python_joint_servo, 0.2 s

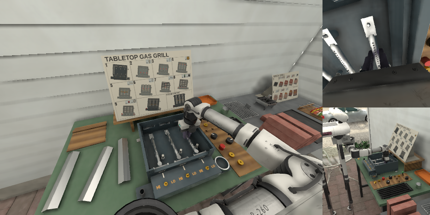R joints 97 98 -92 113 -83 86 15, 582 -297 917, -2 0 -100, 0 -100 0, 17. Torso joints 638. Base. Head -19 38. Camera 252 -28 1442, 75 -25 -62, -32 -95 0
arm.servo_j([1.693, 1.707, -1.603, 1.966, -1.449, 1.509, 0.269])
arm.gripper.move(0.017)
torso.move(0.638)
base.move(0.000, 0.000, 0.000)
head.move(-0.325, 0.664)

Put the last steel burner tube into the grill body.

arm.servo_j([1.693, 1.705, -1.607, 1.966, -1.452, 1.506, 0.270])
arm.gripper.move(0.000)
